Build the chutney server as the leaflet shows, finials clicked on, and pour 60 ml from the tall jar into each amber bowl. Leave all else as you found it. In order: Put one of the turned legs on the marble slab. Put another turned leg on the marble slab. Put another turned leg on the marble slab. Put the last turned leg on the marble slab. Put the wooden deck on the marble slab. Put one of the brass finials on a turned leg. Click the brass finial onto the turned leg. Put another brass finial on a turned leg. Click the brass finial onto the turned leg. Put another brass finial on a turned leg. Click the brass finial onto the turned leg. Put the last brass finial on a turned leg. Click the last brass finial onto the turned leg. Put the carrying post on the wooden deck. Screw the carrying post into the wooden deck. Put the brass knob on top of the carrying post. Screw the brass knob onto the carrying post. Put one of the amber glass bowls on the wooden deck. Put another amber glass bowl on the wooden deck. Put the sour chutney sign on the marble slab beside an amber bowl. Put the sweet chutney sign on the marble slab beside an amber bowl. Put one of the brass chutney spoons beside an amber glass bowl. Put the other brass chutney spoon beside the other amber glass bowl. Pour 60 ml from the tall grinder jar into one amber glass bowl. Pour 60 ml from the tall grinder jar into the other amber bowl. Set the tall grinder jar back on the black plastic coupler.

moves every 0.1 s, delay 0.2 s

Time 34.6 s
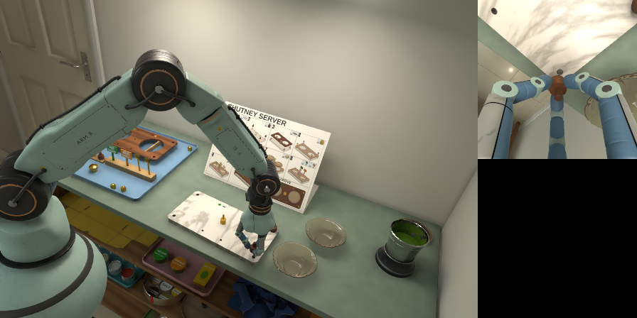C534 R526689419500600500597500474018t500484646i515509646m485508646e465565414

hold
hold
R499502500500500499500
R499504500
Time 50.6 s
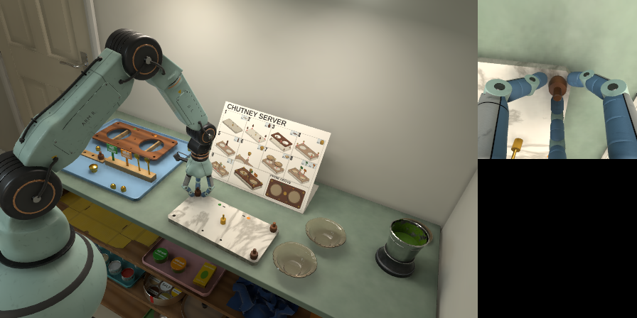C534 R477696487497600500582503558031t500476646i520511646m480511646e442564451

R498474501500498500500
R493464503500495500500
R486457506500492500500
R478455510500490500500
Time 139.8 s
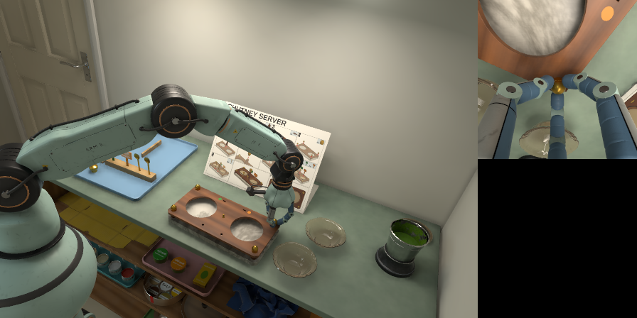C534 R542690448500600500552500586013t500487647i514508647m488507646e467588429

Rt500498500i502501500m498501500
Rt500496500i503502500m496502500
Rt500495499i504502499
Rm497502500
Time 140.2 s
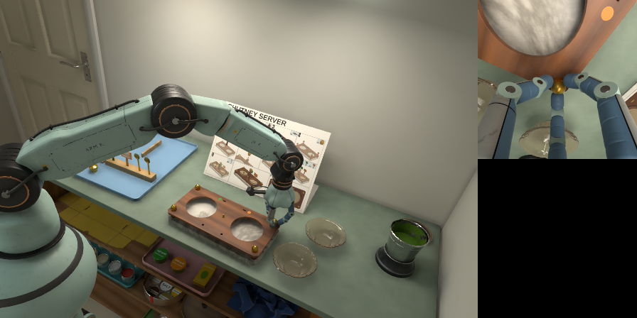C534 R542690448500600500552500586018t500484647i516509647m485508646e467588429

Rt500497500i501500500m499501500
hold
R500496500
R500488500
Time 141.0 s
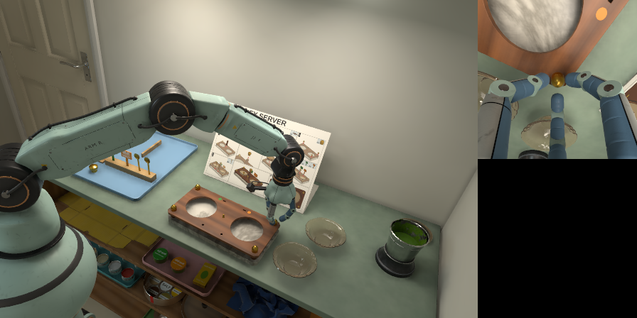C534 R542686448500600500552500586024t500480647i518510647m483510646e466586429

R500501500t500506500i495497500m504498501
R500502500
R500502500t500506499m504498500
R500502500t500506499i495497499m505497499
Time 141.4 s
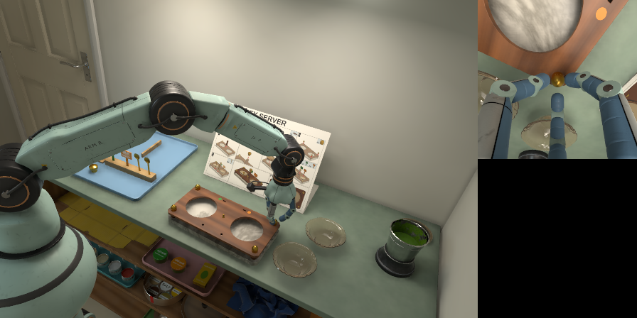C534 R542686448500600500552500586018t500484647i515508647m485509647e466586429

Rt500506500i495497500m505497500
R500502500i495497500
R500505500t500504500i495498500m504497500
R500509500t500502499i498499499m502498499
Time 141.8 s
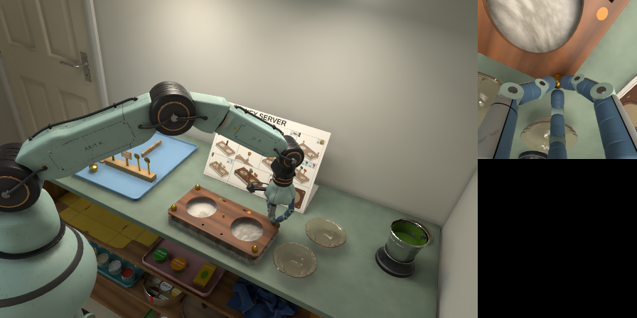C534 R542687448500600500552500586007t500490647i510506647m490506647e466587429

R500514500t500506496i492496495m508495495
R500518500
R500519500t500506497
R500521500
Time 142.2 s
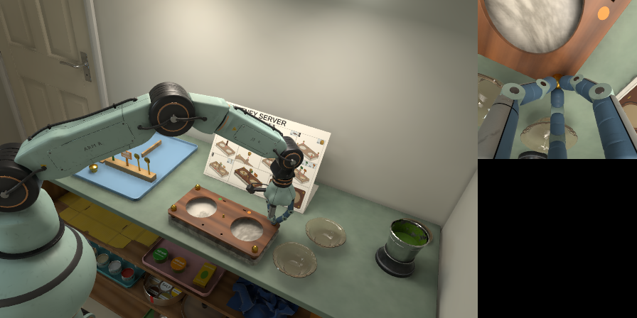C534 R542688448501600500552499586006t500490646i510506646m490506646e467588429

R500521500
R499520500
R499514500
R499507500
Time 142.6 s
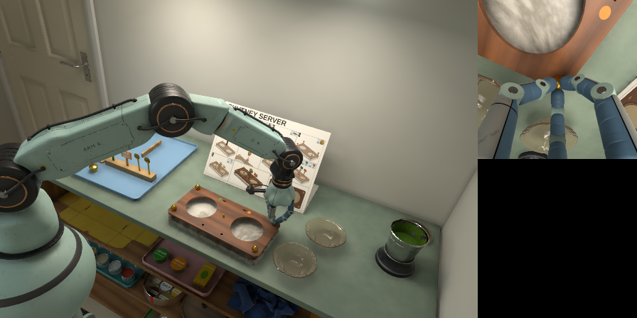C534 R543688448502600501552499586006t500490645i511506646m490506646e467588429

R500501501
R500497501
hold
R500498500
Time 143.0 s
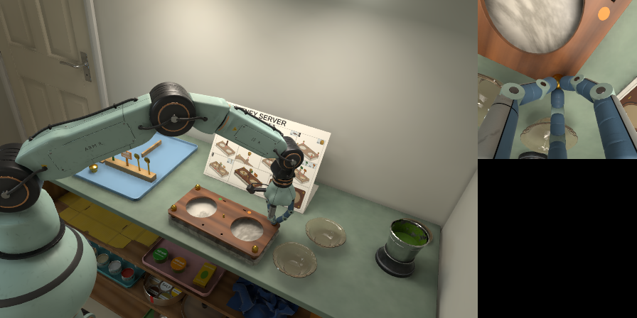C534 R542687448500600500552500586006t500491646i510506647m490506647e466587429

hold
hold
hold
hold
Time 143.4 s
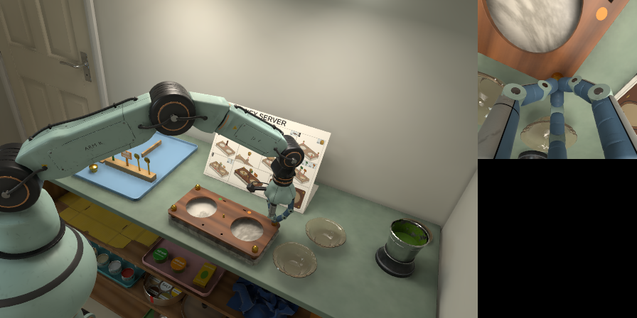C534 R542687448500600500552500586000t500493645i508504646m492504646e466587429

R500495500t500501500i496498498m504498498
R498488501t500493501i504502500m496502500
R491484505500498500500t500484501i513507501m488507501
R481485510500496500500t500482501i515509501m485509501
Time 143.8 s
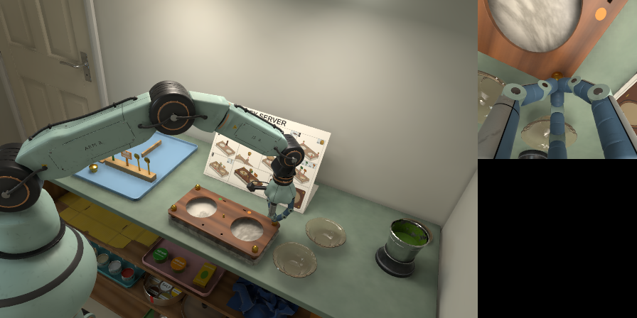C534 R542684448500600500551500586003t500490646i508505645m491505645e466585429

R470487517500494500500
R460489523500491500500i507504501
R455491525500487501500
R454492525500483501500
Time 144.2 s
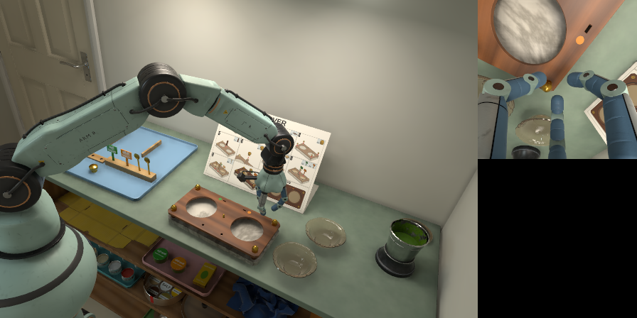C534 R530679455501600500543499590034t500474646i521513646m478512646e458573432

R453494526500481501500
R454495526500481500500
R453495526500481500500
R455495525500481501500
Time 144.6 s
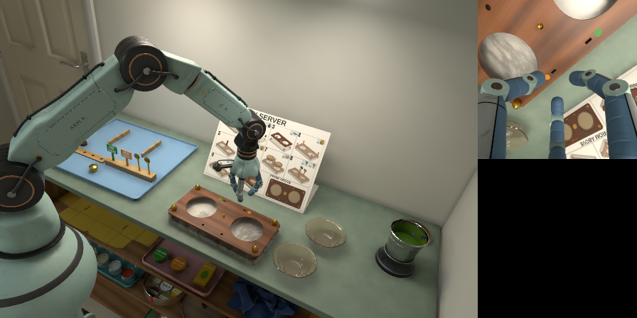C534 R510676467501600500518500598036t500474646i522513647m477513647e446562438

R454496526500481501500
R453497526500481501500
R454497526500480501500
R454497526500480501500
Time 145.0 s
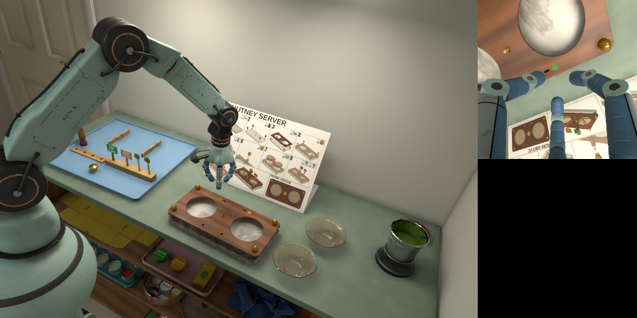C534 R491674479501600500489500599036t500474646i522513647m477513647e435555442

R453497526500481500500
R453497526500481500500
R454498526500481501500
R455498526500481501500
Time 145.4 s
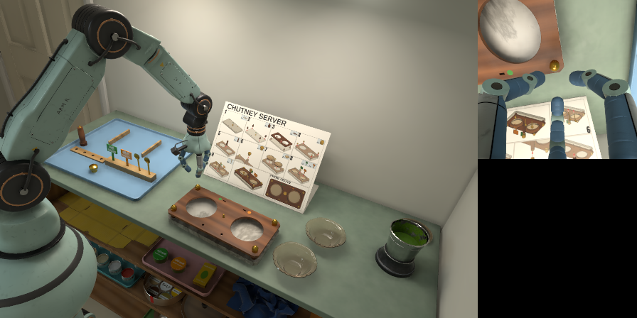C534 R468673492501600500457500590036t500474646i522513647m477513647e425550447

R454498526500481501500
R453498526500481501500
R453498526501480501500
R454499526501481500500
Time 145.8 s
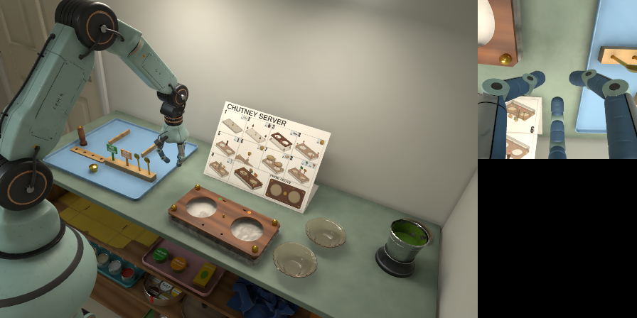C534 R448672504500600500433500574036t500474646i522513647m477513647e415549451

R454499525500481500500
R454499525500481501500
R454499526500481501500
R454499526500481501500
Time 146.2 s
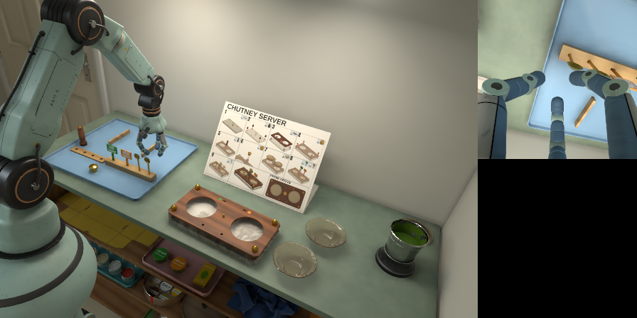C534 R428671515500600500415500552036t500474646i522513647m477513647e407549456

R454499526500481501500
R454500526501481501500
R454500525501481500500
R454499525500481500500
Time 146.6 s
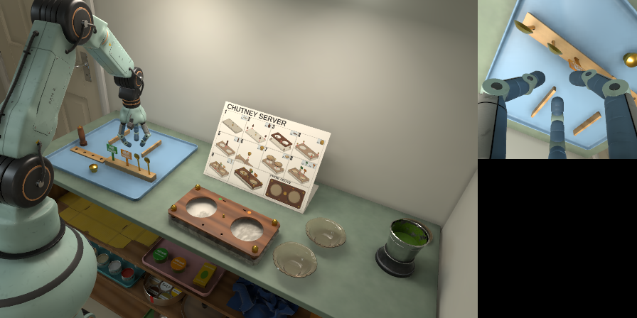C534 R409671527500600500403500525036t500474646i522513647m477513647e398551462

R454500526500481501500
R453500527500480501500
R453500526501480501500
R454500526501481500500
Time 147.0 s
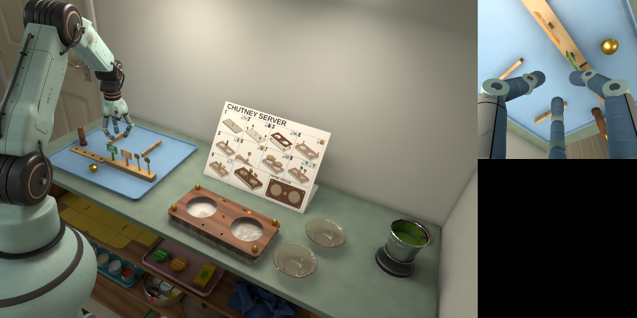C534 R389671539500600499400500496036t500474646i522513647m477513647e389556469

R454501526500481500500
R454501526500481501500
R453502526501482501500
R454502525501485501500
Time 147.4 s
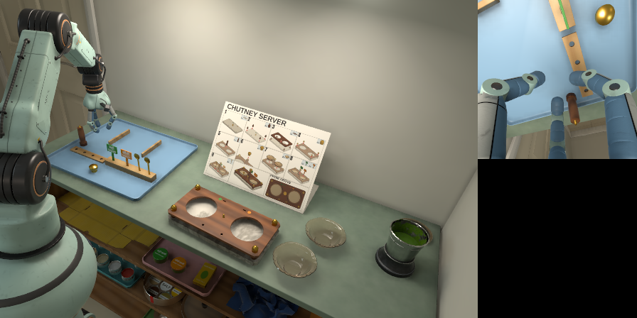C534 R371671550500600499404500471036t500474646i522513647m477513647e379564475

R457503524500488500500
R460504523500491500500
R470504517501494501500
R481504510501497501500
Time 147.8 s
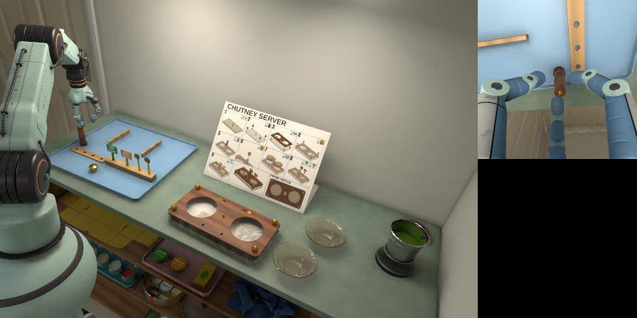C534 R351673562500600499412500452036t500474646i522513647m477513647e369577482

R491503504
R497501502
hold
hold
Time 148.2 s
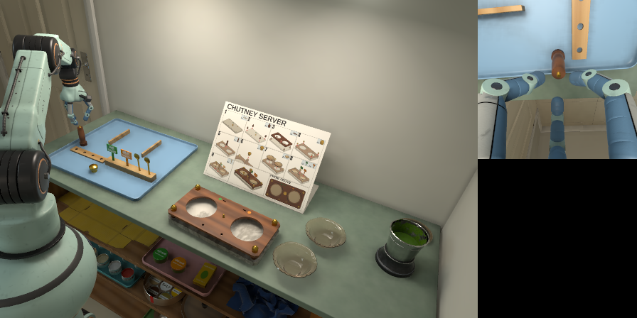C534 R347673564500600500413500451036t500474646i522513647m477513647e366581484

R502508499500499500500
R503516497
R502521498
R500521499
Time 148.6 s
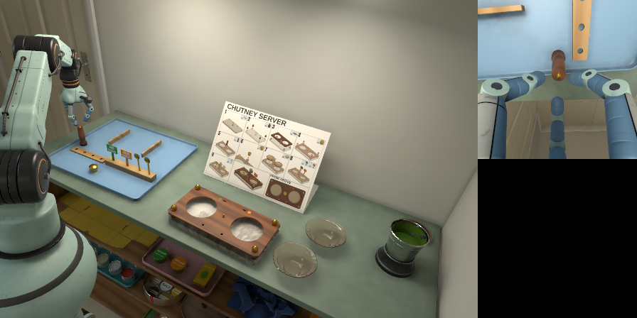C534 R348677563500600500413500450036t500474646i522513647m477513647e367582485

R500520500
R500517500
R500510500
hold
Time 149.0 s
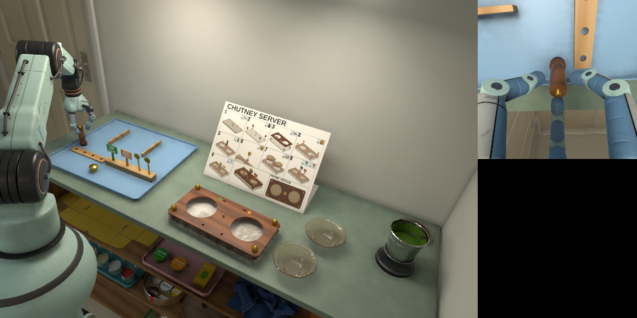C534 R348685563500600500413500450036t500474646i522513647m477513647e366586486

hold
hold
Rt500505500i496497500m504497500
hold
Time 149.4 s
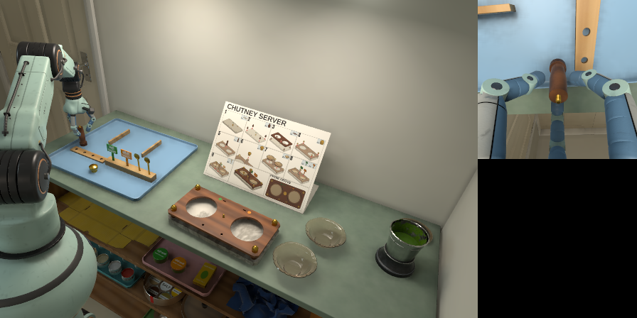C534 R348686563500600500413500450036t500474646i522513647m477513647e366586486

Rt500505500i495497500m504498500
Rt500505500i495498500m505498500
Rt500505500i495498500m505498500
Rt500505500i495497500m504497500
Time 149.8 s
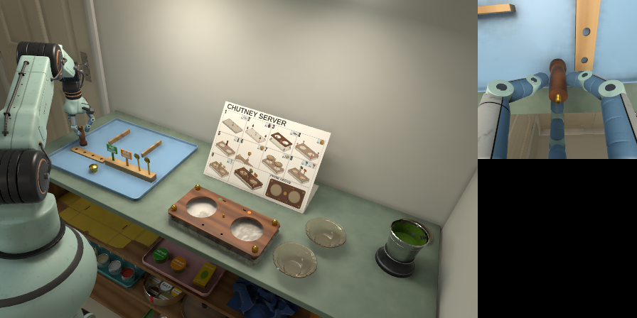C534 R348686563500600500413500450024t500481647i517510647m482510647e366586486

Rt500505500i499499500m502499500
Rt500504498i494497497m506497497
Rt500510495i486492492m514492492
Rt500515491i478487486m521487486
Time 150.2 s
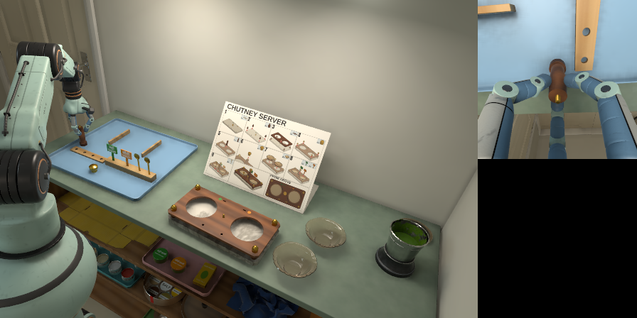C534 R348686563500600500413500450020t500483647i515509647m484510647e366586486

R501495500t500516491i478487486m521487486
R502486499
R509476494500501500500i479488487
R519468487m520488488
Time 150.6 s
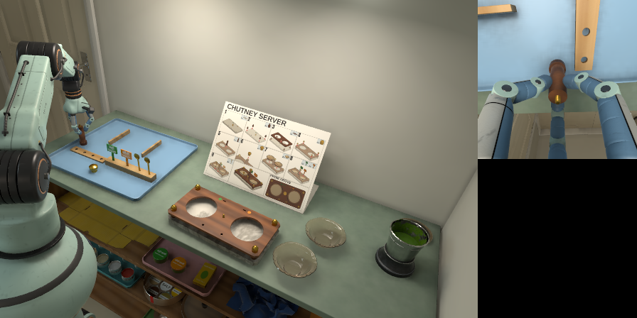C534 R348684563500600500413500450017t500484646i514508646m485509646e367585486

R529466481500502500500
R537471476500503500500
R541476473500503500500
R543480472499503500500
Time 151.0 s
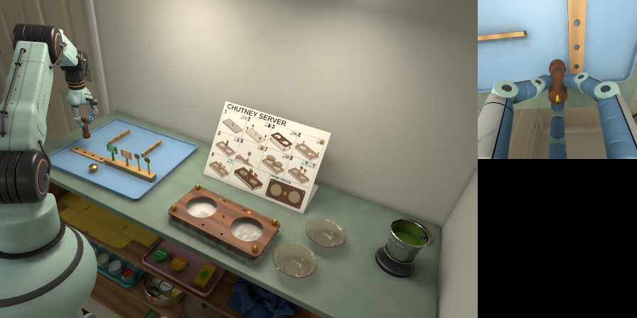C534 R362669553500600501412500453017t500484646i514508646m485509646e374568478

R544483471499504499500
R544486471499504499500
R544488471499503500500
R545490471499503500500
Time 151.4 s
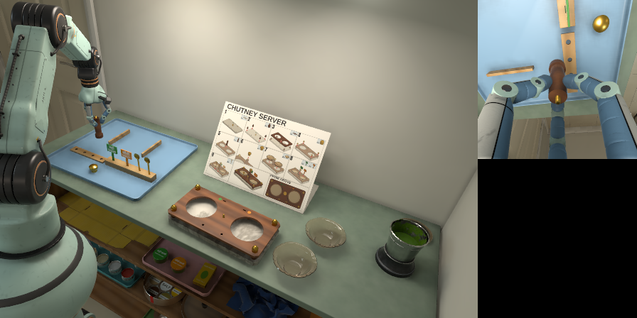C534 R381662540500600501409500458017t500484646i514508646m485509646e383555467

R545491471500503499500
R545491470500504499500
R545492470499504500500
R546494470499503500500
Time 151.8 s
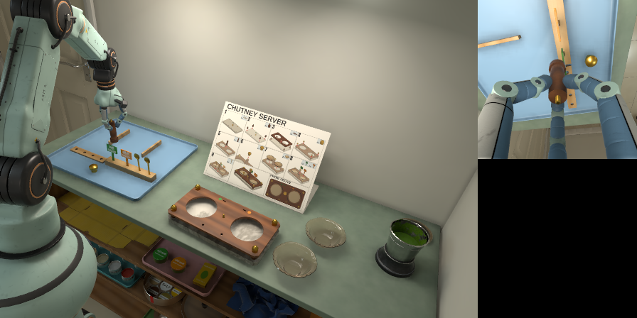C534 R398659528500600501407500462017t500484646i514508646m485509646e392546457

R546495470499503499500
R545495471500503499500
R546496470500503500500
R547497469499504500500
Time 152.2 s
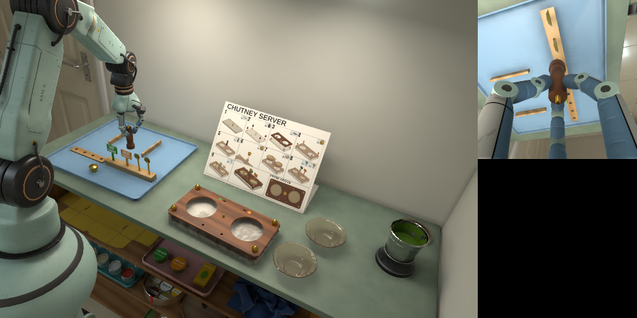C534 R417656515500600501406500467017t500484646i514508646m485509646e398541448

R546498470499504499500
R546499470499503499500
R545499471500503499500
R546500470500504499500
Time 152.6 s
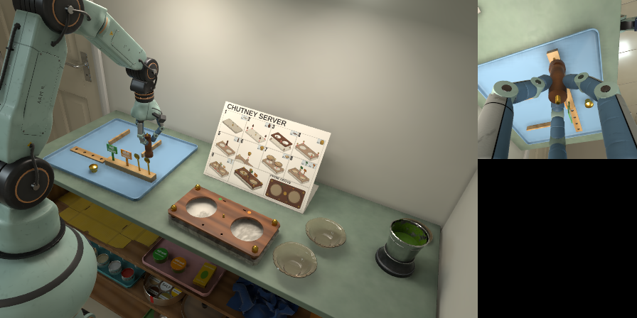C534 R439655499500600500404500472017t500484646i514508646m485509646e405539441

R546502469499504500500i479489487m520487488
R545503470499503500500
R545503471500503499500
R546504471500503499500
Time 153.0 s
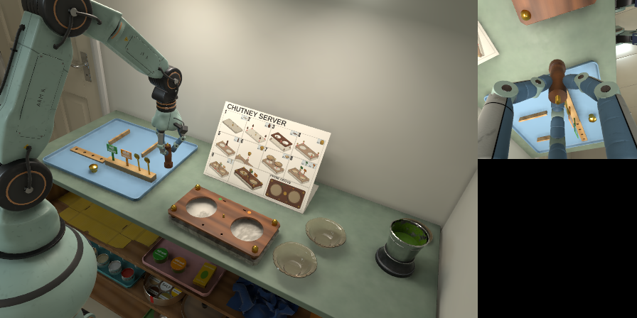C534 R459656485499600500403499477017t500484646i514509646m485509646e412539436

R546506470499504499500
R545508470499504499500
R545509471500503499500
R545512471500503499500
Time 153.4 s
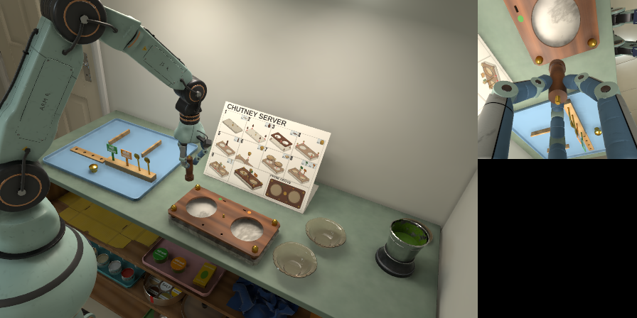C534 R478659472500600500401500483017t500484646i514509646m485509646e421542434

R543516472500503499500
R539521474500503500500
R529522481
R516520489
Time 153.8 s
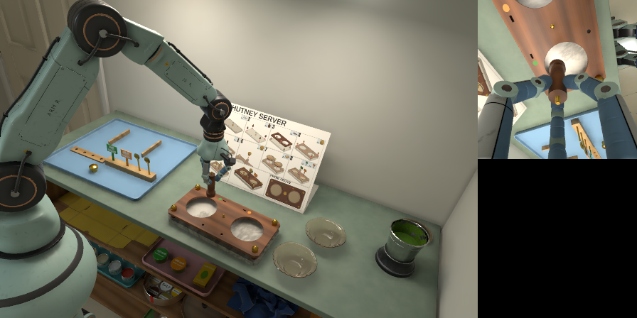C534 R496666460499600501401499487017t500484646i514509646m485509646e433548432

R506514496
hold
R500501500
R500500500500500499500
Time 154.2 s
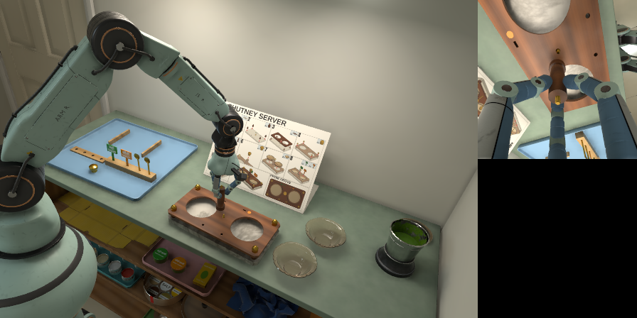C534 R498671458499600501401499487017t500484646i514509646m485509646e438552432

hold
hold
R500500499
R502500497499500500500
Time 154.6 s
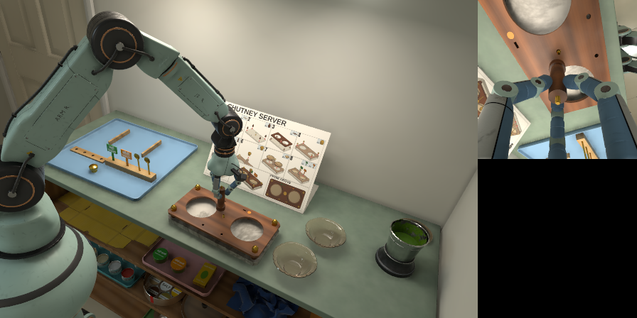C534 R499671458500600501401500487017t500484646i514509646m485509646e438551432

R503501496
R504501495
R504501495500500501500
R503501496
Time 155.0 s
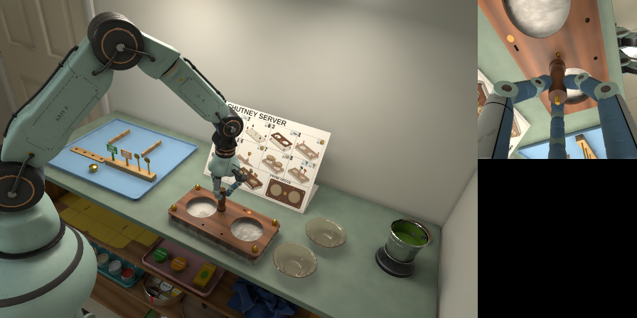C534 R500672456500600500401500487017t500484646i514509646m485509646e439552432

R503501496
R503500496499500500500
R503501496
R503503497
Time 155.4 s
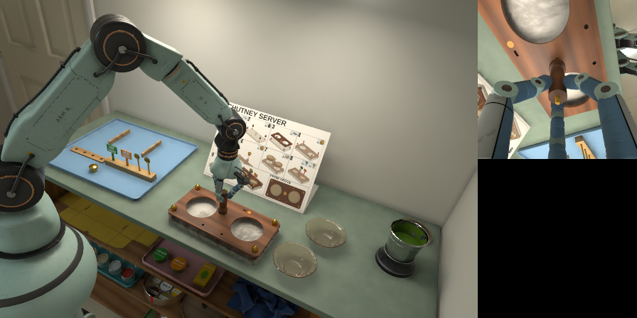C534 R501672454499600499401499487017t500484646i514509646m485509646e440553431

R502505498
R501506499
R500506499
R500505500
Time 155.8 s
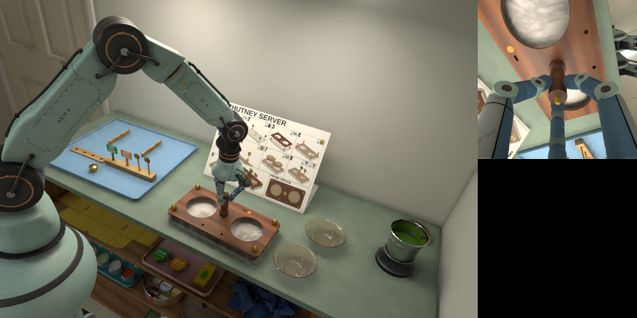C534 R502674453499600499401499487017t500484646i514509646m485509646e441554431

R500505500
R500505500
R500500500
hold
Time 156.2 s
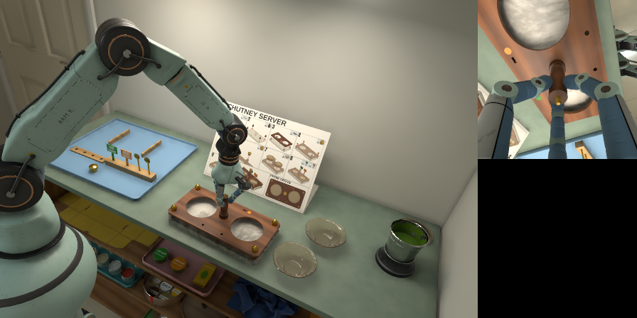C534 R502675453499600499401499487017t500485646i514509646m485509646e442554432

hold
Rm521488487
hold
hold
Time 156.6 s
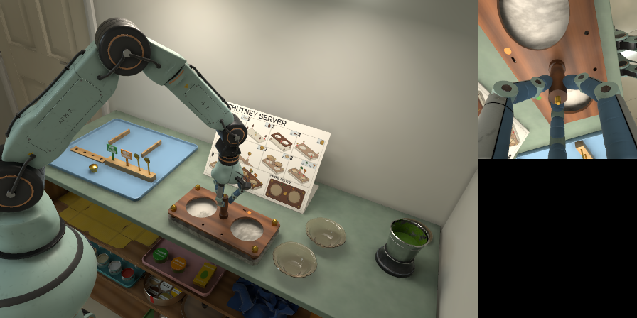C534 R502675453499600499401499487017t500484646i514509646m485509646e442554432

R500500500500508500500
R500500500500519500500
R500500500500535500500
R500500500500548500500
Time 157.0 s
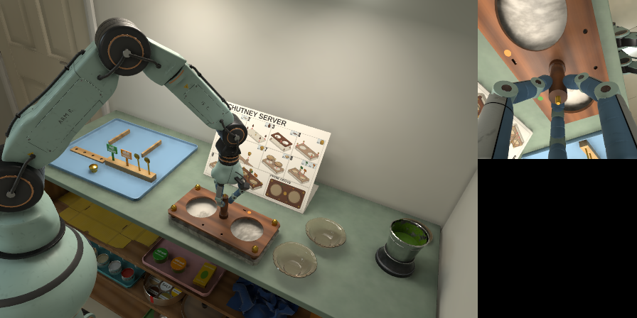C534 R501675453499600499400499500017t500484646i514508646m485509646e442554431

R500500500500554500500
R500500500500555500500
R500500500500556500500
R500500500500555500500
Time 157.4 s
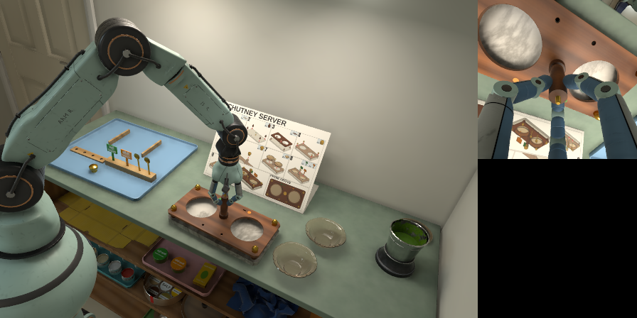C534 R501675453499600500436499576017t500484646i514508646m485509646e442554431

R500500500500555500500
R500500500499556500500
R500500501500556501500
R500500501500555500500
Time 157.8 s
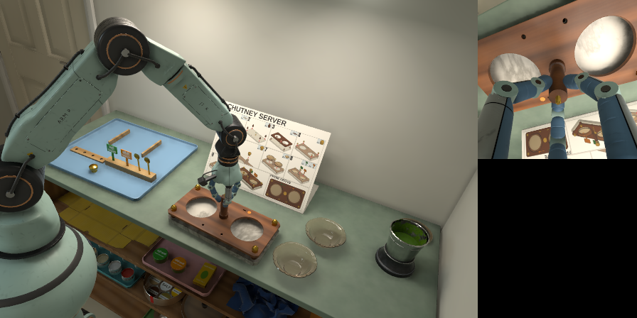C534 R501675453500600501503499600017t500484646i514508646m485510646e442554431

R500500501500555500500
R500500501500556500500i478490487m520487488
R500500501500555500500
R500500501500556500500
